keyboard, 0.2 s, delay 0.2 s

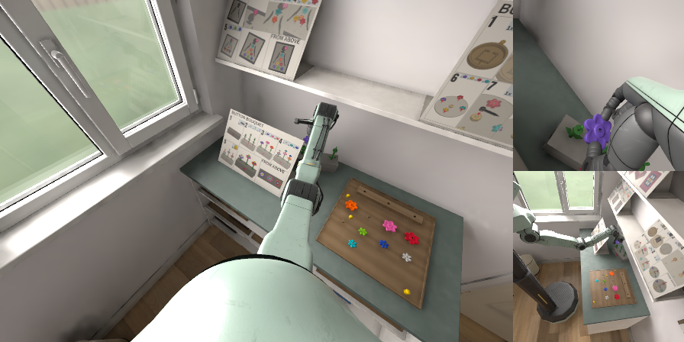R 263 625 718, -1 100 -4, 26 4 96, 23, tips 22 27 129, 23 84 130, 8 54 76, -13 51 68. Base. Camera 1618, 0 77 64, 100 0 0

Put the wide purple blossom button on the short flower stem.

> r1 w2 x15
